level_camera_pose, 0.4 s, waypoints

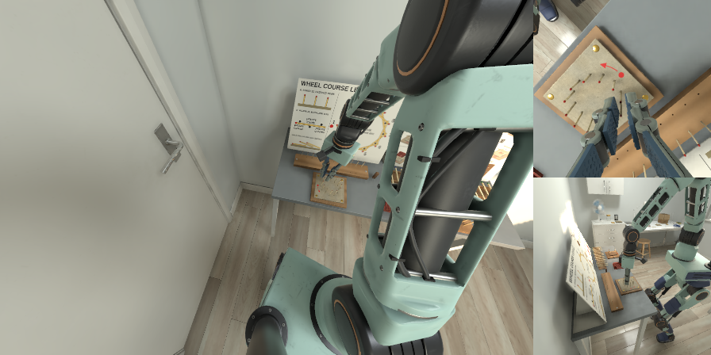R 234 577 386, 1 100 0, -74 1 68, 13. Camera 649, 0 84 54, 100 0 0
R558644346501600500426501568013

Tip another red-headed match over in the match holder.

R568636349488599503408487537024
